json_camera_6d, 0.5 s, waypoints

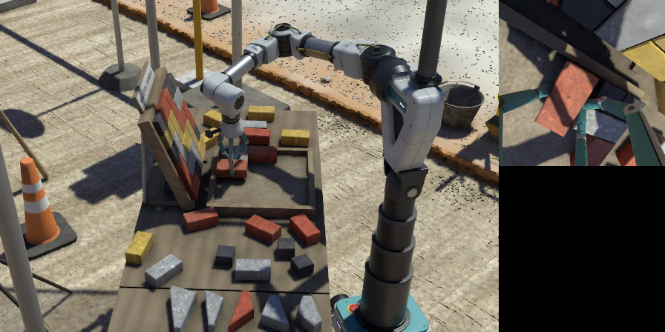R -57 -18 2398, 1 67 75, 3 -75 67, 31, tips 0 -56 200, 5 1 198, -4 1 197. Base. Camera 2288, 0 -82 -58
{"arm": {"position": [-0.057, -0.018, 2.398], "rotation": [-0.999, -0.019, 0.031, 0.035, -0.746, 0.665], "gripper": 0.031, "thumb": [0.000, -0.056, 0.200], "index": [0.005, 0.001, 0.198], "middle": [-0.004, 0.001, 0.197]}, "base": [0.000, 0.000, 0.000]}

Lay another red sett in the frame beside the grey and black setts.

{"arm": {"position": [-0.059, -0.008, 2.405], "rotation": [-0.999, -0.026, 0.026, 0.036, -0.745, 0.667], "gripper": 0.029, "thumb": [0.000, -0.034, 0.198], "index": [-0.007, -0.012, 0.190], "middle": [0.006, -0.015, 0.190]}, "base": [0.000, 0.000, 0.000]}
